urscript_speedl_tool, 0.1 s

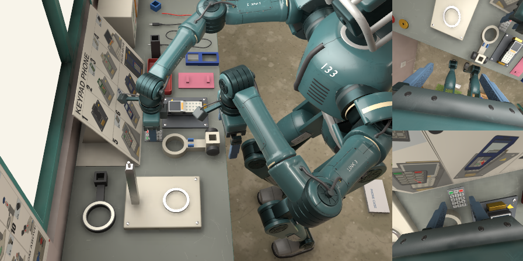R -94 1138 780, 0 100 0, -3 0 100, 53. L 113 939 632, 0 100 0, -18 0 98, 110. Base. Camera 1177, 3 82 56, 100 -3 0

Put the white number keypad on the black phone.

speedl(in_tool([-0.001, -0.003, 0.010, 0.00, 0.00, 0.00]), a=5) # right
rq_move(131) # right
speedl(in_tool([0.000, 0.000, 0.000, 0.00, 0.00, 0.00]), a=5) # left
rq_move(0) # left
set_base([0.000, 0.000, 0.00])
